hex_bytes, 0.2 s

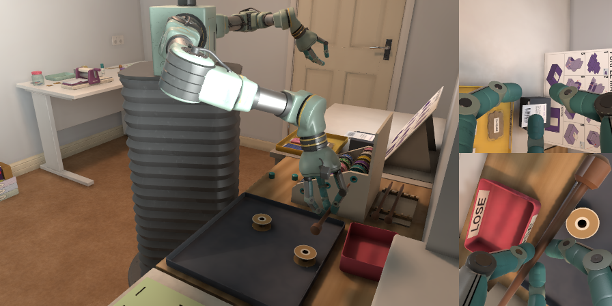R 237 449 738, 28 94 -18, -79 33 52, 15, tips 0 -9 147, 15 11 147, -15 11 148. L 403 236 1613, 70 71 13, 69 -71 13, 33, tips 0 25 146, 21 -12 147, -22 -12 147. Base. Camera 594, 0 39 92, 100 -1 0

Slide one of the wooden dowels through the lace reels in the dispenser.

7507FC8258097FC7ECFF8800800800800800800800800800800800800800800800C3D800800800800800800800800800800800800
